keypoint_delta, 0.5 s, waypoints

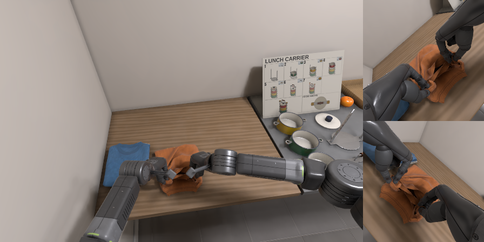R 27 715 439, -12 99 -6, -41 0 91, 0, tips 16 43 123, 24 55 126, 5 52 125, -10 43 56, -22 42 51. L -97 715 425, 14 99 -4, -19 -1 -98, 0, tips 15 -34 125, 23 -49 125, 9 -51 126, -11 -43 56, -22 -42 51. Base. Camera 764, -3 69 72, 100 4 0

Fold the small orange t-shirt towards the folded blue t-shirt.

R488499496504498489501500498t501515494i497489496m500493496r500500500l501499501 L494499498499498498498499489t502476491i497511496m497510494r500500500l501500500 B500500500
